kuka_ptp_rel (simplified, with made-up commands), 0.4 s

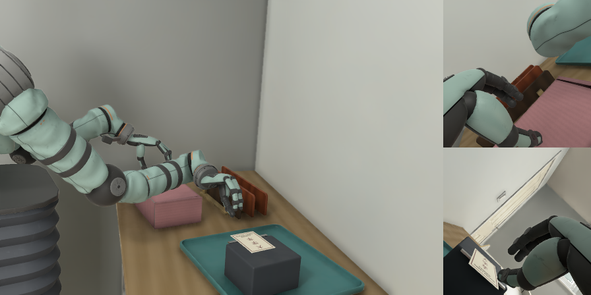R joints 42 -2 -12 56 -13 -152 153, 511 -284 977, -2 -74 -67, -1 -67 74, 21, tips 13 22 105, 18 56 105, 4 56 105. L joints 20 20 -31 119 32 -76 52, 457 48 986, 28 -27 -92, -89 30 -35, 46, tips 13 -10 105, 18 -69 106, 3 -69 105. Torso joints 341. Base. Camera -22 -1098 1371, 50 83 -25, 86 -50 5

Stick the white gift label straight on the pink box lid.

R: PTP_REL {A1 -0.46, A2 0.04, A3 -0.08, A4 0.97, A5 -0.09, A6 -0.23, A7 -0.25}
R: GRIP(21.5)
L: PTP_REL {A1 17.84, A2 10.72, A3 -2.19, A4 -25.15, A5 45.22, A6 15.85, A7 -38.31}
L: GRIP(46.5)
